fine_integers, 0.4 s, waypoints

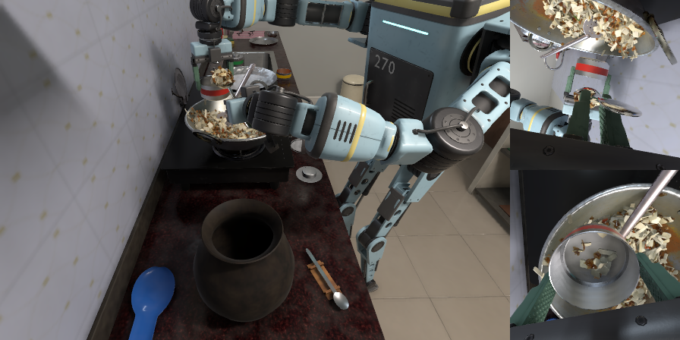R 618 -178 1122, 1 1 -100, -100 -6 -1, 93. L 606 54 1155, 6 -95 -32, 100 6 0, 13. Base. Camera 772 668 1453, -25 -74 -62, -95 33 -1
61761,-17771,112227,-22831,21457,9,9263,60602,5430,115472,13917,14763,-10034,1273,0,0,0

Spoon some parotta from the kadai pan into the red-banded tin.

61745,-17789,112279,-22829,21452,8,8695,61138,1014,116130,14058,14886,-9939,0,0,4,0
